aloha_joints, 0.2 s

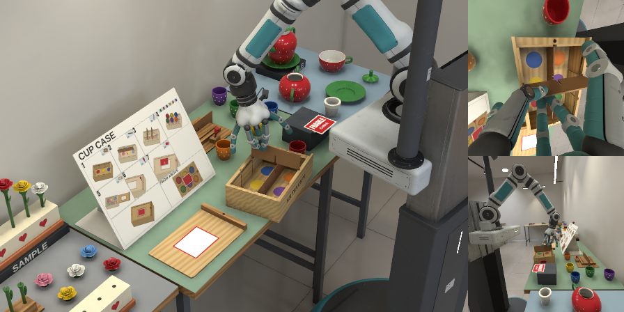R joints -30 34 113 1 51 -115, 411 209 132, -27 -14 -95, -79 59 14, 3, tips 0 -8 147, 89 -29 145, -2 9 148, -12 1 145, -89 -29 145. Torso joints 753. Base. Camera -849 1550 1435, 58 -56 -59, -70 -71 -1
[-0.525, 0.595, 1.971, 0.018, 0.884, -2.009, 0.02, 0.000, -0.008, 0.147, 0.089, -0.029, 0.145, -0.002, 0.009, 0.148, -0.012, 0.001, 0.145, -0.089, -0.029, 0.145, 0.753, 0.000, 0.000, 0.000]

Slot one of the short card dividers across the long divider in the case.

[-0.525, 0.603, 1.972, 0.018, 0.875, -2.010, 0.00, 0.002, 0.001, 0.142, 0.089, -0.029, 0.145, -0.003, 0.002, 0.146, -0.004, -0.005, 0.140, -0.089, -0.029, 0.145, 0.753, 0.000, 0.000, 0.000]
